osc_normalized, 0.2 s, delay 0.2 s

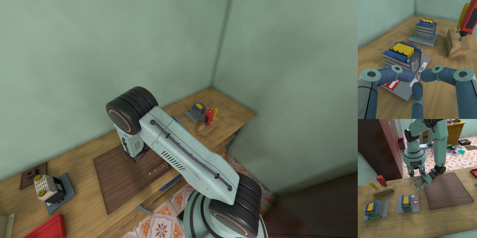R 472 -42 132, 34 -88 -34, -89 -17 -43, 13, tips 0 -14 133, 12 7 133, -13 8 132. Base. Camera 34 164 768, 55 -39 -73, -58 -82 0

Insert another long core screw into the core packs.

[-0.121, 0.142, -0.011, 0.331, -0.174, -0.192, 0.81, 0.000, 0.000, 0.000, 0.000, 0.000, 0.000, 0.000, 0.000, 0.000, 0.000, 0.000, 0.000]
